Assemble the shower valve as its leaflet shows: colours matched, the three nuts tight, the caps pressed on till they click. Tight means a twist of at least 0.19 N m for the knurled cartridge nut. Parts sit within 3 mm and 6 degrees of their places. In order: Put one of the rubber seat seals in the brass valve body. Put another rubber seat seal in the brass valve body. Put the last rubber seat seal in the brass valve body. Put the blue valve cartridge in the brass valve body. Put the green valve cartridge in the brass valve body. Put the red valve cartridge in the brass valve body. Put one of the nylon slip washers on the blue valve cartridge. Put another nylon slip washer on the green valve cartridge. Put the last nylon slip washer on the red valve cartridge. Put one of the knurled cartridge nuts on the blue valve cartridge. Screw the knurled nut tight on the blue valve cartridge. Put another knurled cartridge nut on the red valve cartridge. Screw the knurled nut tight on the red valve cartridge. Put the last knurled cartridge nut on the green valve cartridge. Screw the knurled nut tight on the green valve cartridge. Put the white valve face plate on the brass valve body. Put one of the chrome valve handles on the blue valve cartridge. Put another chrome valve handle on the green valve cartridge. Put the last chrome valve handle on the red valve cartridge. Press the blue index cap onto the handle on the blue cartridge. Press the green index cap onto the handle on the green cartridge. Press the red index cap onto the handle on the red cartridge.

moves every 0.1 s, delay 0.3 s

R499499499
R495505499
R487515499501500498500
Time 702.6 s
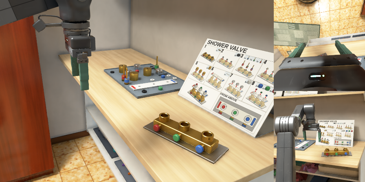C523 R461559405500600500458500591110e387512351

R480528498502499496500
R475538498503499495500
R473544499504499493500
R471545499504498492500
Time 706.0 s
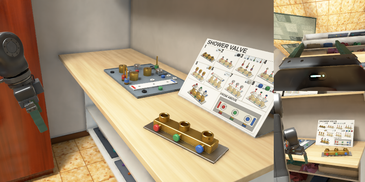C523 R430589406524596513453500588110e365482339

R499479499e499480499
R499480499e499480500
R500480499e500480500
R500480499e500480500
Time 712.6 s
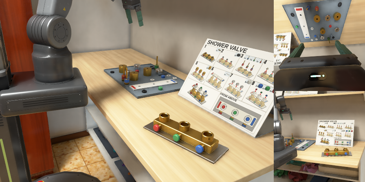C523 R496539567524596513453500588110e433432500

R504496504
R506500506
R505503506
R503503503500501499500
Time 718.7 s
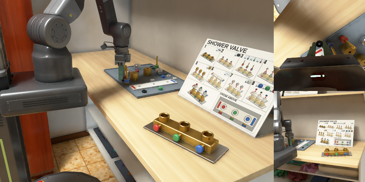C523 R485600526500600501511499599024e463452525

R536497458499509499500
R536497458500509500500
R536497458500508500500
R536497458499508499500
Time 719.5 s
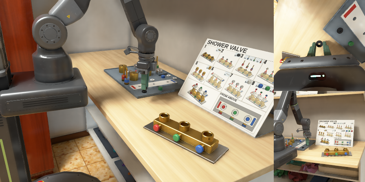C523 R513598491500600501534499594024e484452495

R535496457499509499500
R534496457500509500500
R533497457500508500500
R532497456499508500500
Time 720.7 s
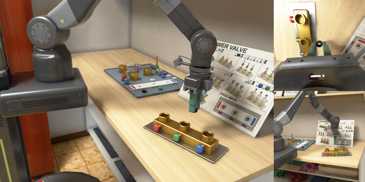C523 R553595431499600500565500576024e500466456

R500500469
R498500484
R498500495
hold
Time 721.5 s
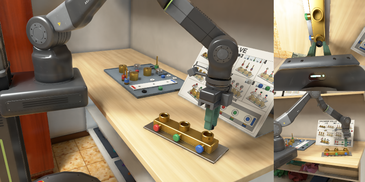C523 R557595409500600500568500573023e501472445

hold
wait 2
R498509501
R497517501
R497518501
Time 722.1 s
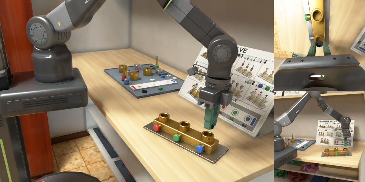C523 R557594409500600500568500573023e501471445

R498512501
R499506501
R499502501
hold
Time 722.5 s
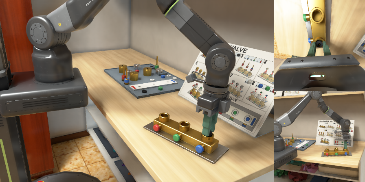C523 R557601409499600500568500573023e503475444

hold
R499501501500500500514
R499500501500500500511
hold
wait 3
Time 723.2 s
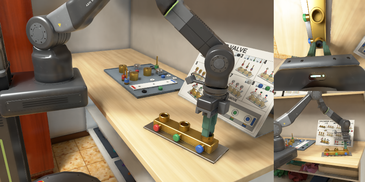C523 R556601409500600500568500573027e503475445

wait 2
R495491509
R490484519500500500503
R484485533
R478491544
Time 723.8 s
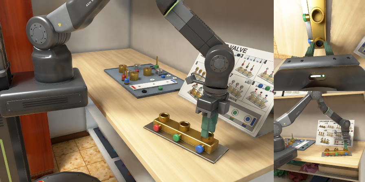C523 R556600411500600500568500573034e503474446

R476496550
R475498551
R475499551
R475499551
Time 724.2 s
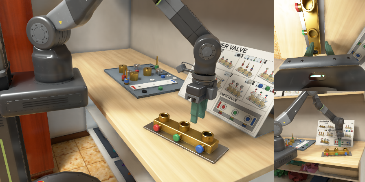C523 R547596431500600500568500573037e498465456

R476500550
R476500550
R475500551
R475500551
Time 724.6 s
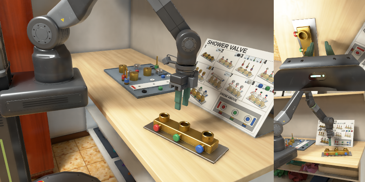C523 R539596450500600500568500573037e494458469

R476501550
R476501550
R475501551
R475501551
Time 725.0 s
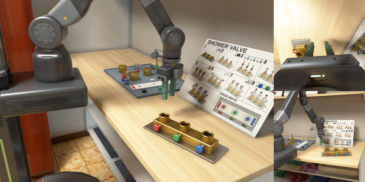C523 R529597473500600500568500573037e490455484

R476502550501499500500
R476503550
R476503550
R476504548
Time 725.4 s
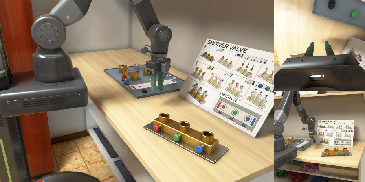C523 R520598495500600500568500574037e484453499

R481506539
R486506528
R493504515
hold
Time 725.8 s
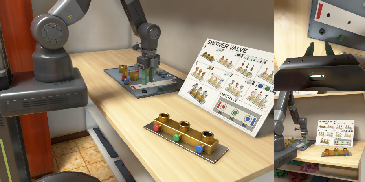C523 R511600515500600500567500574037e478454513

hold
R500499499500500500500
hold
hold
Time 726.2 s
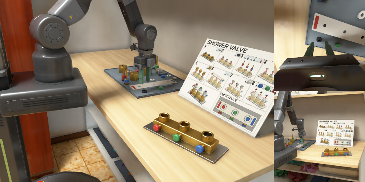C523 R509601519500600500567500574037e477455516

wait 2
R499500498
hold
R500500498
hold
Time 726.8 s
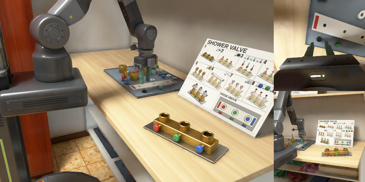C523 R509601519500600500567500574037e477455516

R499499499
hold
R499505500
R499517500
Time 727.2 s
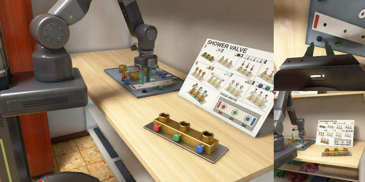C523 R509601519500600500567500574037e477455516

R498525500
R499525500
R499517499
R499507498
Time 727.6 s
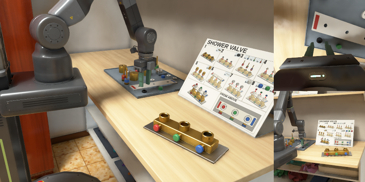C523 R509607519500600500567500574037e481460519

R499501499
hold
R499499500500500500483
hold
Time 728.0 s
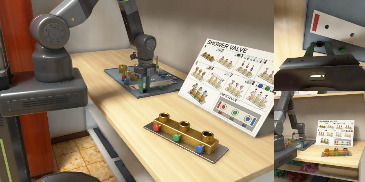C523 R509612519500600500567500574037e484464521

hold
hold
hold
hold
R500500499500500500495
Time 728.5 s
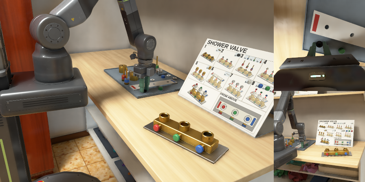C523 R509612519500600500567500574024e484464521

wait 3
R501489493
R504480485
R510481470
R515486457
R518490451
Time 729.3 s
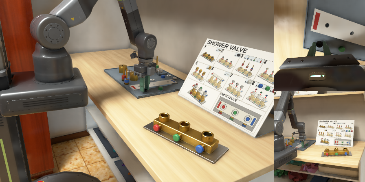C523 R510608516500600500567500574024e483460517

R518491450
R518492451
R517492451
R517492450
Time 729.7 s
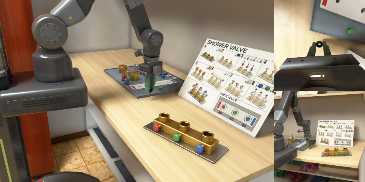C523 R517603496499600500567500574024e487457501

R518492450
R518493450
R517493451
R517492451500501499500
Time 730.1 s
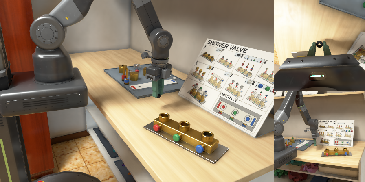C523 R525599472500600501567500574024e490455485

R517492451
R517492451
R517493451499500500500
R517493451
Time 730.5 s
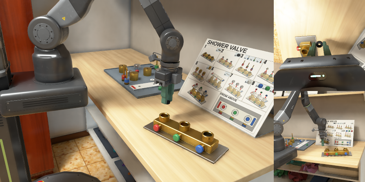C523 R531597453500600501568499573024e492456470

R517493453
R513496462
R509500473
R505500486
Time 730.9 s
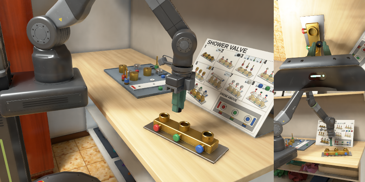C523 R538594431500600501568499573024e493459457

hold
hold
R498499501
hold
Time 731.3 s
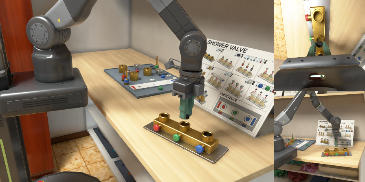C523 R541594424500600500568500573024e494461453

hold
R499499501
R499499502
hold
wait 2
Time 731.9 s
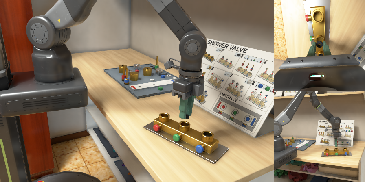C523 R541594424500600500568500573024e494461453

R498508501
R498517501
R499518501
R500512500
R499506501
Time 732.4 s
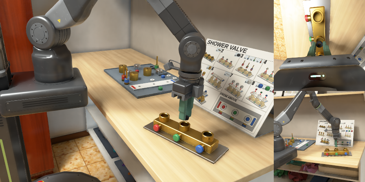C523 R541598424500600500568500573024e496463453

hold
hold
R499500500500500500515
R499499500500500500510
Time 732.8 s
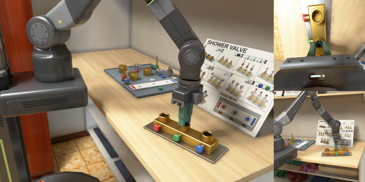C523 R541601424500600500568500573024e498465452

hold
hold
hold
hold
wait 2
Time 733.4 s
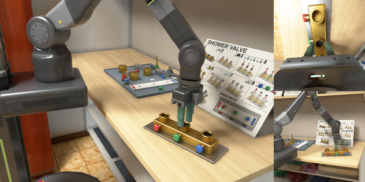C523 R541601424500600500568500573034e498465452

R502492509500498500500
R506485519500495500503
R509488535500489500500
R509495547500485500500
R506500553500483500500
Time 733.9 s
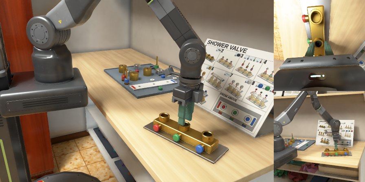C523 R542598428500600500565500576034e497463455

R502500554500483500500
R498501554500483500500
R495501554500482500500
R492501554501482499500
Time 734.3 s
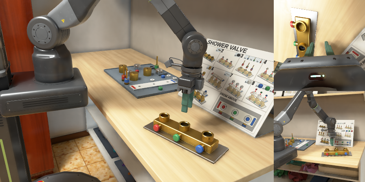C523 R546598449500600500545500589037e498462469

R490500554501482499500
R488500553500483500500
R487501553500483500500
R486500552501483500500
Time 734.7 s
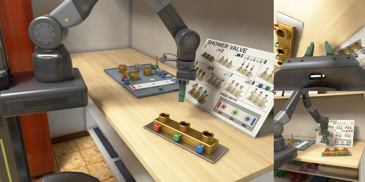C523 R544598473500600500520500598037e496461483

R485500552501483500500
R483500552500483500500
R482499551500482500500
R482499551501482500500
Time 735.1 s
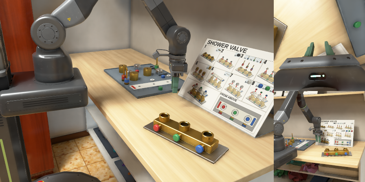C523 R539599496500600500494500600037e492460497

R482499551501483500500
R482499551501483500500
R481499550500483500500
R481499550500483500500
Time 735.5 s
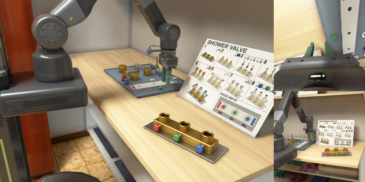C523 R532599518500600500468500595037e486460511

R481498550501482501500
R481498550501482501500
R481499550500483500500
R482498550500483500500
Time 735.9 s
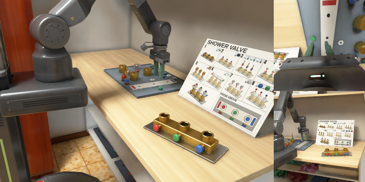C523 R525598541500600500445500583037e479461523

R483498550501482500500
R484499550501482500500
R485499550501482500500
R487498550501482500500
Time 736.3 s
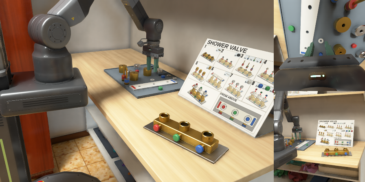C523 R518598563500600500425500566037e472464535

R488498549500482500500
R491499549500482500500
R494500549501482500500
R499500548501482500500
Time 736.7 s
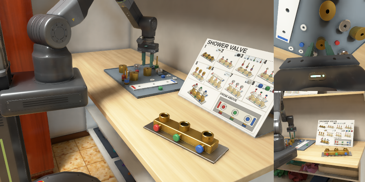C523 R512598588500600499408500540037e466470545

R504501547500482500500
R512503546500482500500
R518504544501483500500
R521504533501487500500
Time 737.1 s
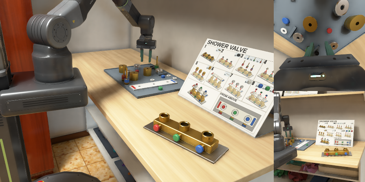C523 R514598609500600499401500513037e464480554

R520504521501491500500
R512502509
R503500502
hold
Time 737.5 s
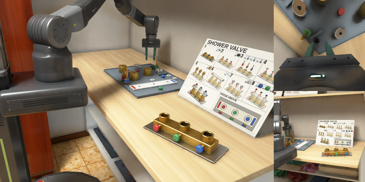C523 R522600622500600500400500496037e468496561

hold
R500499499
hold
R500506498
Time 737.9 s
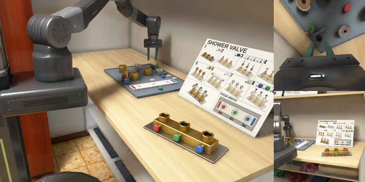C523 R523601623500600500400500496037e469497561

R500518498
R500525498
R500524498
R500517498
R499507499
hold
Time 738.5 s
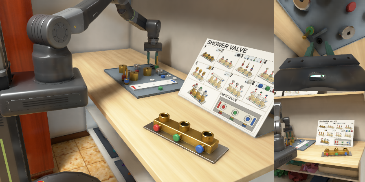C523 R523610622500600500400500496037e470503563

hold
R500499499500499500484
hold
hold
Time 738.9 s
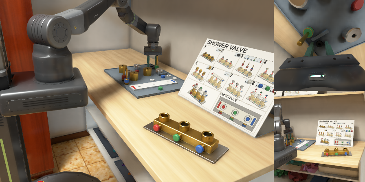C523 R523612622500600500400500496037e470505563

hold
R499499498500500500496
hold
hold
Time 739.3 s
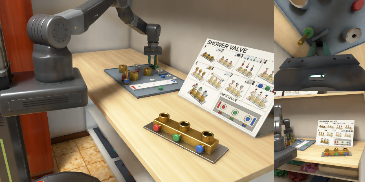C523 R523612622500600500400500495023e470505563

hold
hold
hold
R500498498
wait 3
R500494498
R499488497500501500500
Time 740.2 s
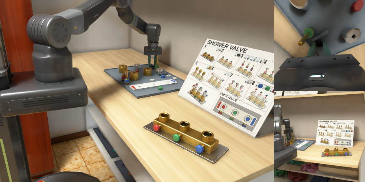C523 R523612622500600500400500495023e470504563

R494480493500504500500
R488476487500507500500
R483476475500512500500
R482479464500516500500
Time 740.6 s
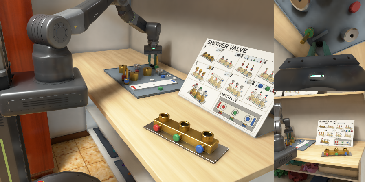C523 R522606620500600500400500499023e469500562

R484483457500518500500
R488488455500518500500
R492492454500518500500
R495494453499519501500
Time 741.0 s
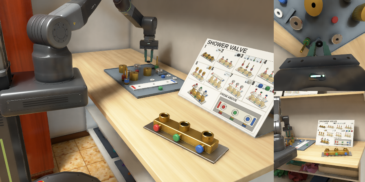C523 R514598605500600500403500523023e465482554

R497495452499519501500
R498496451500518500500
R500497450500518500500
R501498449500519500500
